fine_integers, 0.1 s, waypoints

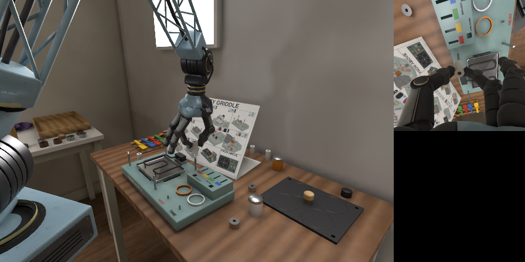R 592 -176 167, 1 7 -100, -68 73 5, 16, tips 0 -21 175, 30 94 176, 0 18 177, -30 98 176. Base. Camera -105 -478 484, 87 36 -34, 38 -93 -3
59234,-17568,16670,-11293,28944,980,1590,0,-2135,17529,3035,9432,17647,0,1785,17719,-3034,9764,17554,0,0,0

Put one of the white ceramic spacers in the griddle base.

59326,-17416,14945,-11316,28978,1071,118,0,-1282,17235,3034,9420,17656,0,572,17273,-3034,9827,17517,71,0,-3
